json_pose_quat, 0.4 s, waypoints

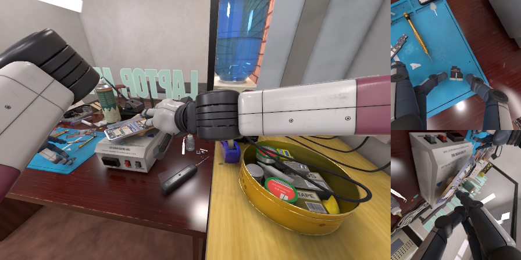R 621 264 1010, 40 85 -36, -49 52 69, 0, tips 0 24 137, 23 9 155, 0 32 156, -23 9 155. L 524 616 845, 42 -12 -90, -35 -94 -3, 35, tips 0 29 145, 23 -98 133, 0 -24 146, -23 -103 129. Camera 327 31 1181, 82 30 -49, 35 -94 0
{"right": {"position": [0.621, 0.264, 1.010], "rotation": [0.314, -0.121, 0.815, 0.473], "gripper": 0.000, "thumb": [0.000, 0.024, 0.137], "index": [0.023, 0.009, 0.155], "middle": [0.000, 0.032, 0.156], "ring": [-0.023, 0.009, 0.155]}, "left": {"position": [0.524, 0.616, 0.845], "rotation": [0.024, 0.959, -0.175, 0.223], "gripper": 0.035, "thumb": [0.000, 0.029, 0.145], "index": [0.023, -0.098, 0.133], "middle": [0.000, -0.024, 0.146], "ring": [-0.023, -0.103, 0.129]}}

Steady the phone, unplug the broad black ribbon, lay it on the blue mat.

{"right": {"thumb": [0.000, 0.032, 0.131], "middle": [0.000, 0.023, 0.156]}, "left": {"position": [0.524, 0.616, 0.883], "rotation": [0.023, 0.959, -0.175, 0.224], "gripper": 0.034, "thumb": [0.000, 0.026, 0.145], "index": [0.023, -0.103, 0.129]}}
